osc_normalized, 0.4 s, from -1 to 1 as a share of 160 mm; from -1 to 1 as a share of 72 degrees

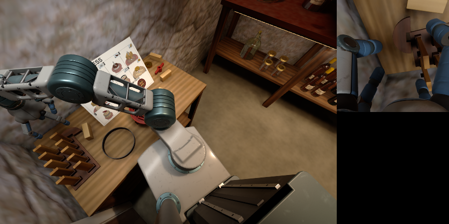R 507 451 168, 11 2 -99, -73 68 -7, 98, tips 0 -37 157, 81 0 158, 0 80 158, -36 0 157. Base. Camera -5 130 738, 40 -25 -88, -52 -85 0

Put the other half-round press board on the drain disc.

[0.008, 0.037, -0.098, -0.010, 0.043, 0.045, -0.23, 0.000, 0.000, 0.000, 0.000, 0.000, 0.000, 0.000, 0.000, 0.000, 0.000, 0.000, 0.000, 0.000, 0.000, 0.000]
